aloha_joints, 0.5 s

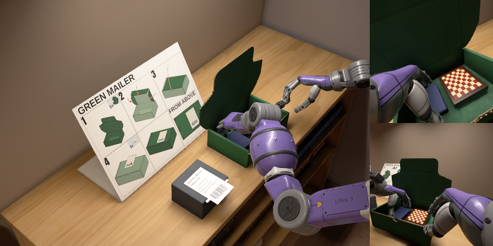R joints 36 58 -25 124 33 -37 64, 506 -164 106, 28 55 -78, 95 -7 29, 26, tips 15 26 125, 21 67 125, 4 67 125, -13 68 122. L joints 73 16 -51 86 27 -70 48, 600 -8 33, -2 -21 -98, -99 10 0, 83, tips 15 2 124, 21 -96 125, 4 -96 125, -12 -96 122. Torso joints 410. Base. Camera 150 934 1035, 42 -60 -68, -82 -58 0
[1.274, 0.285, -0.890, 1.509, 0.467, -1.220, 0.832, 0.86, 0.015, 0.002, 0.124, 0.021, -0.096, 0.125, 0.004, -0.096, 0.125, -0.012, -0.096, 0.122, 0.636, 1.009, -0.431, 2.171, 0.573, -0.643, 1.111, 0.27, 0.015, 0.026, 0.125, 0.021, 0.067, 0.125, 0.004, 0.067, 0.125, -0.013, 0.068, 0.122, 0.410, 0.000, 0.000, 0.000]

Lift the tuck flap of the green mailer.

[1.461, 0.259, -0.845, 1.600, 0.551, -1.480, 0.854, 0.60, 0.015, -0.012, 0.124, 0.021, -0.082, 0.125, 0.004, -0.083, 0.125, -0.012, -0.084, 0.122, 0.635, 1.010, -0.431, 2.171, 0.574, -0.642, 1.110, 0.27, 0.015, 0.026, 0.125, 0.021, 0.067, 0.125, 0.004, 0.068, 0.125, -0.013, 0.067, 0.122, 0.410, 0.000, 0.000, 0.000]
